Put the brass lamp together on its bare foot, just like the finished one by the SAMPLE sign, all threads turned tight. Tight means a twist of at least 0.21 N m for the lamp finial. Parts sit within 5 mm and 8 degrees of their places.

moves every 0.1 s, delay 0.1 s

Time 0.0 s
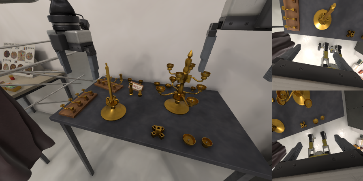C533 R551525303500600500592500462110e589482243 L453538331500600500592500462110e398494286 E522533

hold
R500498500 L500498500
R500493500e500493500 L500493500e500493500
R500486500e500485500 L500486500e500486500
R500480500e500480500 L500480500e500480500
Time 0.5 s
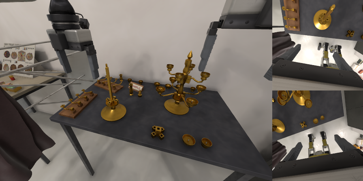C533 R551525303500600500592500462110e589483243 L453538331500600500592500462110e398495286 E522533

R500476500e499479500 L500476500e501478500
R500475500e499479500 L500475500e501477499
R500477500e500479500 L500478500e500479499
R500480500e500479500 L500480500e500480500
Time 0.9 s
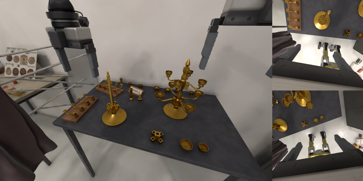C533 R551523303500600500592500462110e589483243 L453537331500600500592500462110e398494286 E522533

R500481500e500480500 L500481500e500480500
R500481500e500480500 L500480500e500480500
R500480500e500480500 L500480500e500480500
R500479500e500480500 L500480500e500480500
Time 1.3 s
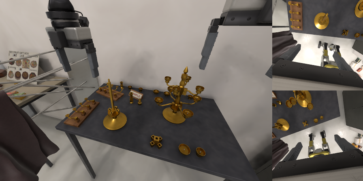C533 R551524303500600500592500462110e589483243 L453537331500600500592500462110e398494286 E522533

R500479500e500480500 L500480500e500480500
R500481500e500480500 L500481500e500480500
R500481500e500480500 L500480500e500480500
R500482500e501480500 L500482500e499481500
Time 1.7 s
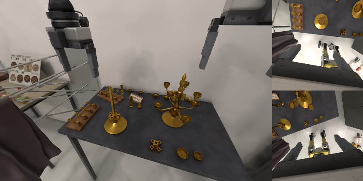C533 R551523303500600500592500462110e589483243 L453537331500600500592500462110e398494286 E522533

R500487500e502482500 L500487500e498483501
R500495500 L500495500
L500499500
R500500500
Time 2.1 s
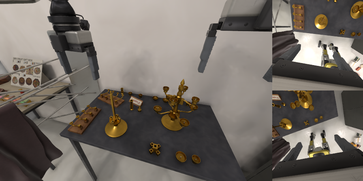C533 R551525303500600500592500462110e589482243 L453539331500600500592500462110e398494286 E522533

hold
hold
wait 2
L498499500
L496499500500499500500
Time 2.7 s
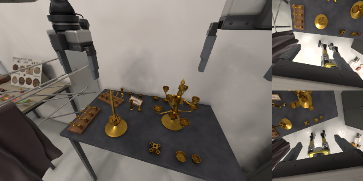C533 R551525303500600500592500462110e589482243 L453538331500600500592500462110e398494286 E522533

L494499500501498499500
L492499500501497499500e494501493
L489499500501497499500e494500491
L488498499501497499500e493502491
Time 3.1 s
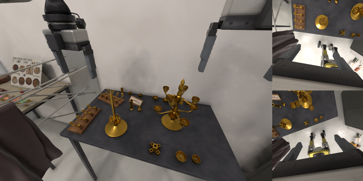C533 R551525303500600500592500462110e589482243 L450538331501600501594499465110e395495283 E522533

L487499499501496498500e491505491
L485499499501496498500e490506490
L484500498501496498500e489507489
L484501497501495497500e489509488
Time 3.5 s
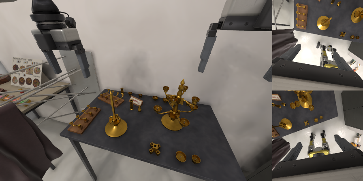C533 R551525303500600500592500462110e589482243 L445538330504600503595497470110e392497280 E522533

L484502497500495496500e488511488
L484502497500496496500e488512489
L484504496500496496500e488514489
L486506495500497496500e488516489
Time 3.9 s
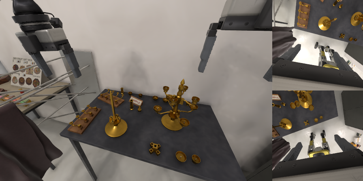C533 R551525303500600500592500462110e589483243 L438538329509599504597492476110e386502275 E522533

L488507496500497495500e489517490
L490508497500497495500e489518492
L492509496500498495500
L495510496499500494500
